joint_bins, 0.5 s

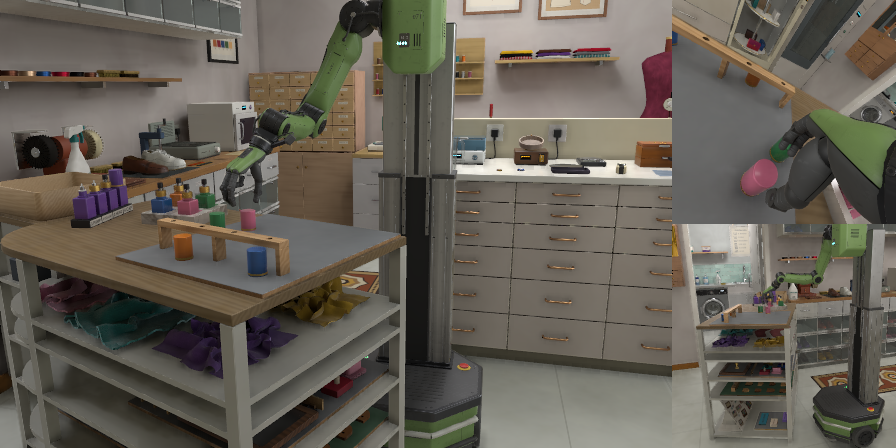R joints 6 25 92 -68 41, 509 -382 971, 0 -3 -100, 79 -61 2, 55, tips 15 14 125, 24 84 126, 6 83 125, -10 40 65. Torso joints 914. Base. Camera 1882 244 1260, -94 -26 -24, -26 97 -2

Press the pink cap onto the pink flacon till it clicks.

131 121 109 145 123 150 128 126 128 127 126 128 128 128 128 128 129 129 128 128 128 128
